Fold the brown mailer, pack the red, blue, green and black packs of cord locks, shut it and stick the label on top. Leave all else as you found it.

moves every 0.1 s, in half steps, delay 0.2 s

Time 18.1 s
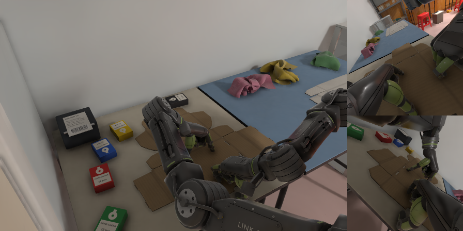C536 R538654371492600504434491574032t515515608i516579609m506544574r490540566l479539560e616606402 L521650403514597483417502444071t513514622i514400625m507455563r490458557l478459551e515612332

Rt501500501 Lt502493503i501501501m500501504r500501503l501501503
R498504507 Lt502490503i501503501m500501504r500501503l501501503
R495504512 Lt502485504i502507502m500500501r500500501l501500501
R493502517 Lt502486504m500499498r500499498l500499499
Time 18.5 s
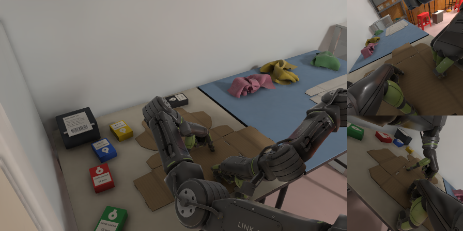C536 R538654371492600504434492574032t515515608i516579609m506544574r490540566l479539560e616606402 L521650403514597482417502444071t513514622i514400625m507456567r490459559l478459554e515612332

R490502522 Lt502489504i502505502m500500497l500499498
R491504519t500499501 Lt502491504i502503501m500500499l500500499
R495504516 Lt501492503i501502500m500500501r500500501l500501501
Rt500501501 Lt502492503i501501500m500500502r500501502
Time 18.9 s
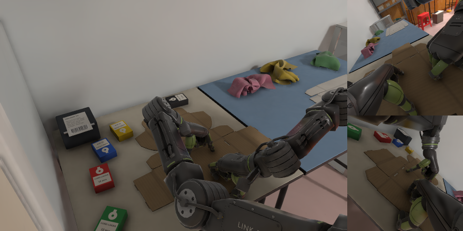C536 R536653374492600503434492574032t516514608i516579609m506544574r490540566l479539560e616605403 L521650404514597483417502444071t513514622i514400625m507456565r490458558l478459553e515613332

R496506514t499502501 Lt502489504i501502501m500500503r500501502l501501502
Lt503484505i502507502m500500501l501500500
R497506511t499503500 Lt503483505i502508502m500500498r500499498l500499499
Rt499504500 Ll500499498
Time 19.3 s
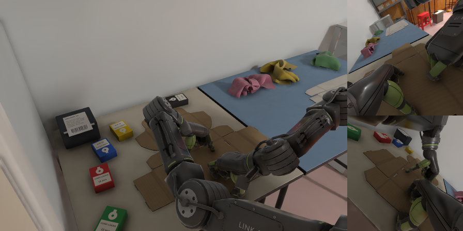C536 R535653375492600503433492574035t516512609i516579609m506544574r490540566l479539560e616605403 L521650403514597483417502444072t512515622i513400625m507456568r490459560l479460555e515612332

R496502514t499505500 Lm500500497r500499497l500499498
R495494516 Lt503486504i502507502m500500497l500499498
R493478519t499506499 Lt503488504i502505502m500499498
R490464522t498507498 Lt503490503i502504501m500499500l501500500
